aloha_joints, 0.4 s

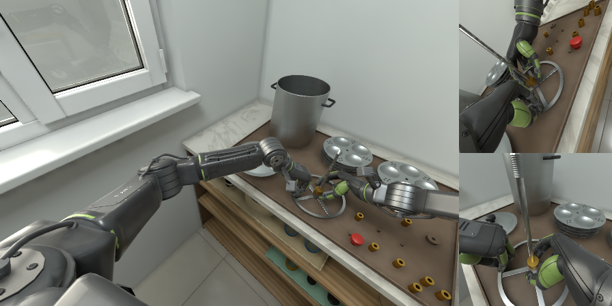R joints 99 30 -141 83 -130 -5 -71, 579 -95 905, -11 61 -79, 99 12 -4, 36, tips 15 21 124, 24 72 125, 7 73 125, -10 41 66, -22 39 60. L joints 60 19 -68 79 61 -57 -3, 548 -15 890, 1 0 -100, -57 82 -1, 0, tips 13 -45 122, 24 -46 122, 6 -53 125, -10 -43 56, -22 -42 51. Torso joints 464. Base. Camera 100 32 1439, 67 29 -68, 40 -92 0
[1.039, 0.336, -1.189, 1.384, 1.064, -0.987, -0.047, 0.00, 0.013, -0.045, 0.122, 0.024, -0.046, 0.122, 0.006, -0.053, 0.125, -0.010, -0.043, 0.056, -0.022, -0.042, 0.051, 1.735, 0.522, -2.457, 1.444, -2.276, -0.089, -1.231, 0.38, 0.015, 0.021, 0.124, 0.024, 0.072, 0.125, 0.007, 0.073, 0.125, -0.010, 0.041, 0.066, -0.022, 0.039, 0.060, 0.464, 0.000, 0.000, 0.000]

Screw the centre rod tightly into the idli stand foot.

[1.037, 0.337, -1.192, 1.384, 1.060, -0.990, -0.045, 0.00, 0.020, -0.073, 0.105, 0.020, -0.037, 0.117, 0.004, -0.037, 0.115, -0.010, -0.043, 0.056, -0.022, -0.042, 0.051, 1.756, 0.442, -2.568, 1.307, -2.537, -0.344, -0.995, 0.38, 0.014, 0.020, 0.124, 0.023, 0.073, 0.125, 0.007, 0.073, 0.125, -0.010, 0.041, 0.066, -0.021, 0.039, 0.059, 0.462, 0.000, 0.000, 0.000]
